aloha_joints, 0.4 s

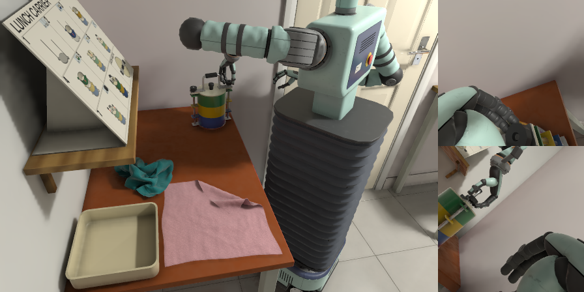R joints -30 32 -14 129 97 -17 -70, 302 -174 120, 59 41 -70, 58 39 72, 22, tips 13 22 105, 18 56 106, 4 56 105. L joints 88 49 -90 121 83 -83 113, 404 74 191, -22 3 -97, -96 15 22, 32, tips 12 -18 104, 17 -62 105, 3 -62 105. Torso joints 321. Base. Camera -336 1055 753, 51 -63 -59, -77 -63 1
[1.530, 0.863, -1.570, 2.105, 1.457, -1.448, 1.964, 0.39, 0.012, -0.018, 0.104, 0.017, -0.062, 0.105, 0.003, -0.062, 0.105, -0.530, 0.555, -0.241, 2.249, 1.702, -0.289, -1.216, 0.27, 0.013, 0.022, 0.105, 0.018, 0.056, 0.106, 0.004, 0.056, 0.105, 0.321, 0.000, 0.000, 0.000]

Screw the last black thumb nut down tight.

[1.533, 0.856, -1.571, 2.095, 1.468, -1.449, 1.949, 0.31, 0.013, -0.022, 0.105, 0.018, -0.056, 0.106, 0.003, -0.057, 0.105, -0.530, 0.555, -0.241, 2.249, 1.704, -0.290, -1.218, 0.27, 0.012, 0.022, 0.105, 0.017, 0.056, 0.105, 0.004, 0.056, 0.105, 0.321, 0.000, 0.000, 0.000]
